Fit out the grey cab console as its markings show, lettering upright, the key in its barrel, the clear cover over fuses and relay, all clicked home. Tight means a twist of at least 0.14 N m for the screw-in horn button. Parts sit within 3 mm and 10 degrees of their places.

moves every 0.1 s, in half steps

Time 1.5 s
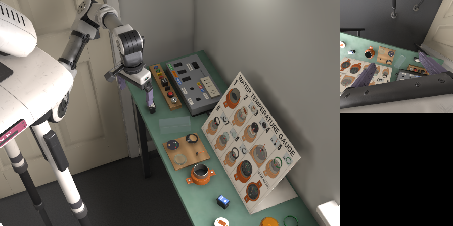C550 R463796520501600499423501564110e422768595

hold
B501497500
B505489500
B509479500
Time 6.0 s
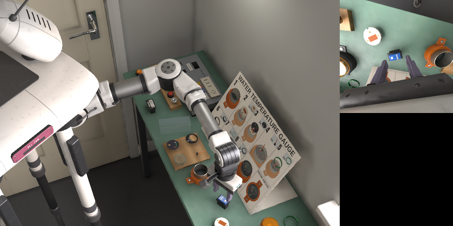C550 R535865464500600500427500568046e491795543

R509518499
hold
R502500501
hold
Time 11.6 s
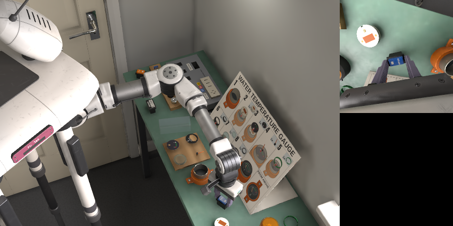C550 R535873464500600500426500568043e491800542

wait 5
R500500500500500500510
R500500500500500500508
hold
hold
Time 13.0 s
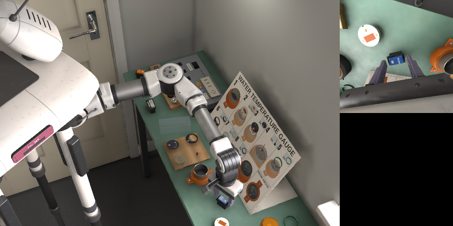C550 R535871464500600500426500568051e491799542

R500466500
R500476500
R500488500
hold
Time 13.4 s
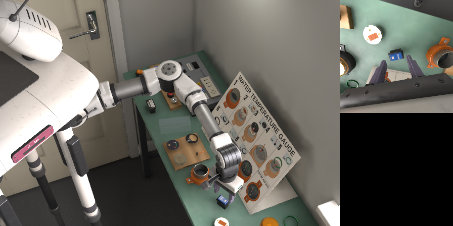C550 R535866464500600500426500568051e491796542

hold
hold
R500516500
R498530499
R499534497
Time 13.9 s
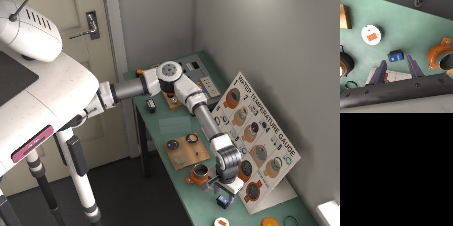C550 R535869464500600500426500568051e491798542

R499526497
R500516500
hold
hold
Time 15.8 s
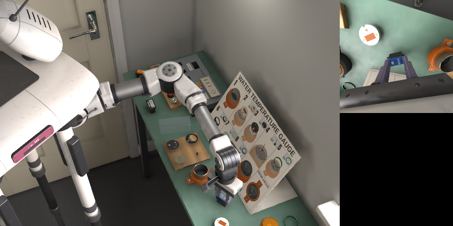C550 R535868465500600500425500566033e491797543

R488440560500484500500
R485442578500482500500
R483450590500480500500
R480460597500478500500
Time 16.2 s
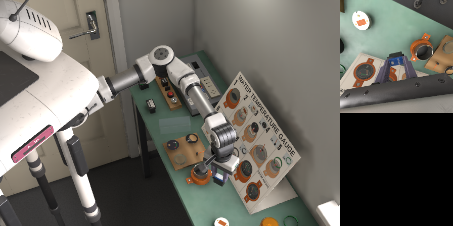C550 R533857478501600500418501557033e484790557

R479468599499478502500
R479474601501478503500
R480478604502478501500
R480484604500478500500
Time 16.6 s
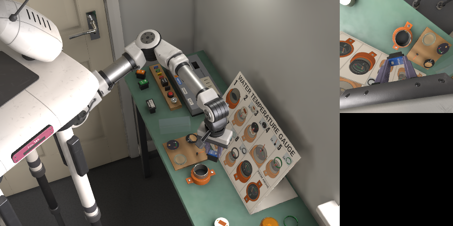C550 R528850502501600500409501542033e472785573

R480486604499478502500
R480486604499480502500
R480488604502480501500
R480490604502478501500
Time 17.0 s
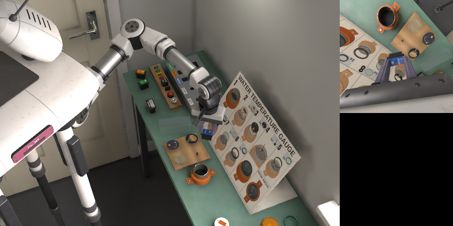C550 R523847524500600500404500527033e458783586

R480490604500478500500
R479494605500478500500
R479498605500480500500
R480500604500480500500
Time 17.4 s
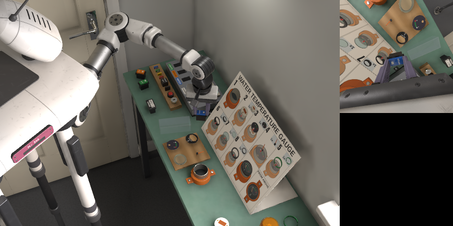C550 R519846543500600500401500513033e443783595

R480502604500478500500
R479506605502478501500
R479510605502478501500
R482512604500478500500
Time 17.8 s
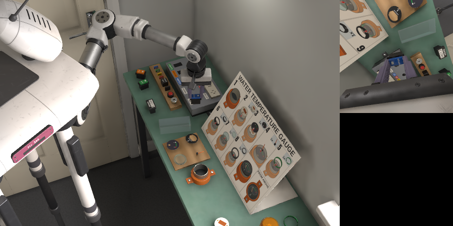C550 R514847568500600500400500496033e430784601

R482512604500480500500
R480514604500480500500
R480516604502478501500
R481518600502478501500
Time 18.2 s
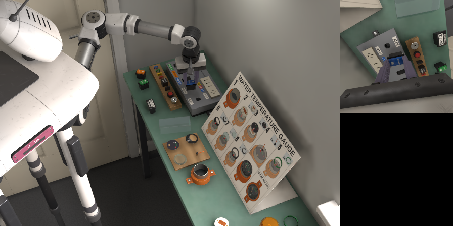C550 R510850590500600500402500480033e420787604

R483518594500480500500
R483522583500484500500
R486522570500486500500
R492524548503488499500
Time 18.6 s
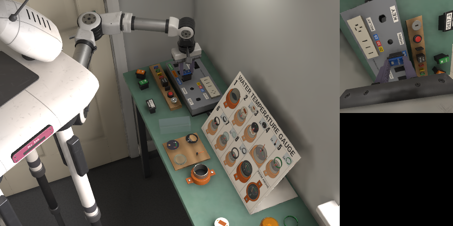C550 R506855608500600499405500468033e416790605

R495522530503492499500
R497516514500496500500
hold
R500500500
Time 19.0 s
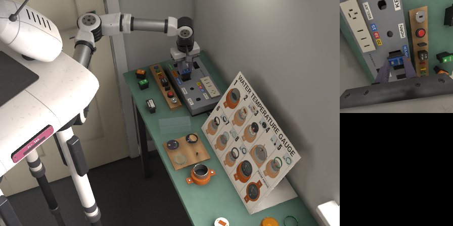C550 R506858612500600500407500464033e415792605

hold
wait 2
R502502501
R504506500
R506510500501498498500
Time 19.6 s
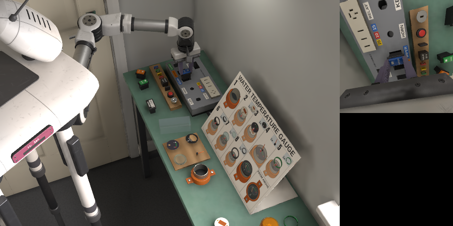C550 R506859612500600500407500464033e416792605

R504510501
R500510500
R500510500
R500512500
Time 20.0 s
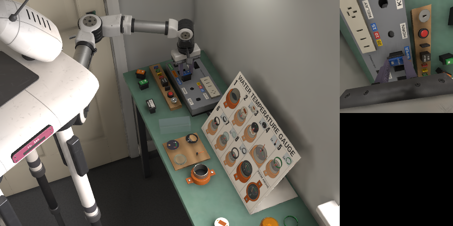C550 R507861612501600500407501464033e416793606

R500512500
R500510500
R500510500
R500510500
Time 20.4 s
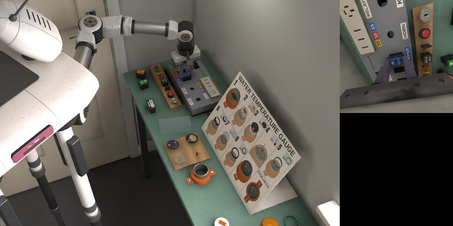C550 R507863612501600500407501464033e416794606

R500512500
R500512500
R500510500
R500510500
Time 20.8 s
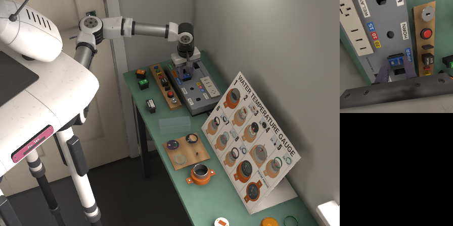C550 R507865612501600500407501464033e416796606

R500510500
R502510501
hold
hold
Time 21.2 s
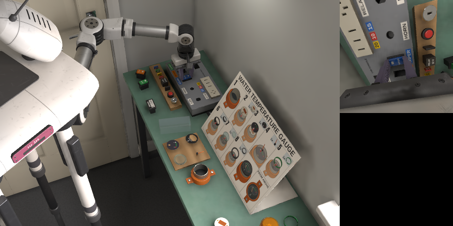C550 R507867612501600500407500464033e416796606

hold
R500506500
R500510500
R500514500
R502520501498500499500
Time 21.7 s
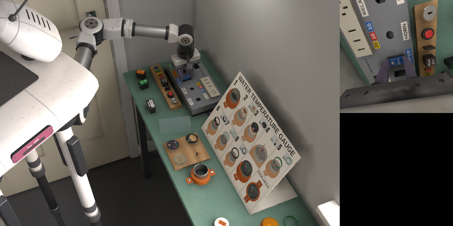C550 R507867612501600500407501464033e416797606

R502526501
R502530501
R502530501
hold
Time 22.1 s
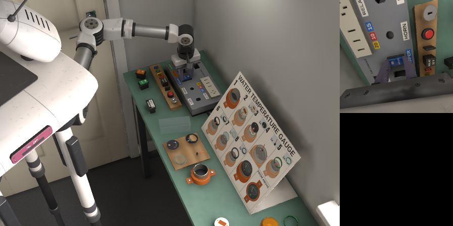C550 R506868612501600500407501464033e417797606

hold
R502516501
R502504501500500500510
R500502500
hold
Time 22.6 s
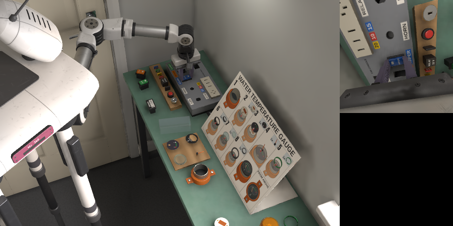C550 R507868612501600500407501464033e416797606

hold
hold
hold
hold
hold
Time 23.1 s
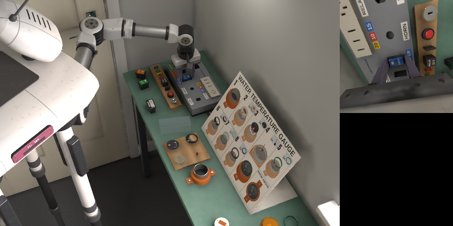C550 R507868612501600500407501464043e416797606

R494480500500488500500
R483464500500472500500
R461464500500454500500
R444478500500440500489
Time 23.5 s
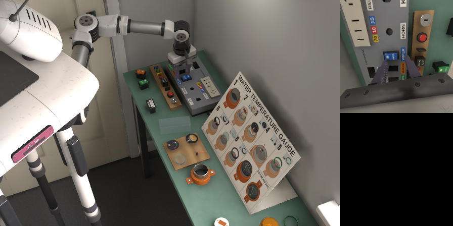C550 R501862612501600500418501443043e412793606

R434490500500434500500
R432498500499432502500
R432500500499432502500
R432500500499432502500
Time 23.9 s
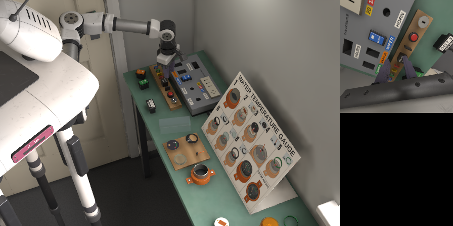C550 R487861612501600500455501411032e399789605

R432502500500432500500
R432502498500432500500
R432502498499434502500
R432504500497434501500
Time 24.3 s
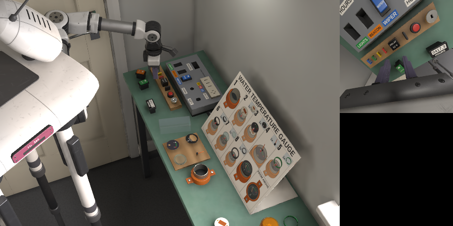C550 R473861612501600501502501400032e386785602

R434508500499434502500
R439512498500436500500
R456518498500446500500
R470524499500460500500
